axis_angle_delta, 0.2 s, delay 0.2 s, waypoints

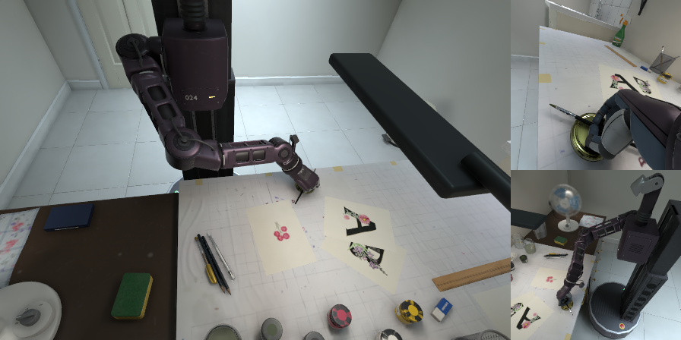R 340 329 11, -27 26 -93, 71 71 0, 0, tips 15 31 90, 16 45 92, 5 37 56, -8 34 50, -18 34 46. Camera 816 5 650, -65 18 -74, 19 98 8

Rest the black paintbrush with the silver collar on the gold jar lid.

position: 0.0 0.0 -0.3; rotation: 0.03 0.07 -1.00 0.2; gripper: 0.0; thumb: 0.0 0.2 -0.1; index: 0.0 -0.2 -0.1; middle: 0.0 0.0 0.1; ring: 0.0 -0.1 0.1; little: 0.0 0.0 0.0
